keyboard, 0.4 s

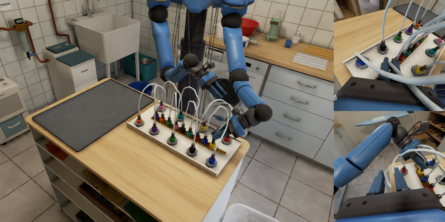R 291 621 976, 67 50 -55, -63 0 -78, 30. L 252 724 805, -81 58 -3, -4 0 100, 9. Base. Camera 820, 3 60 80, 100 -5 0

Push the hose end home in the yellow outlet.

L> f17 i1 x1
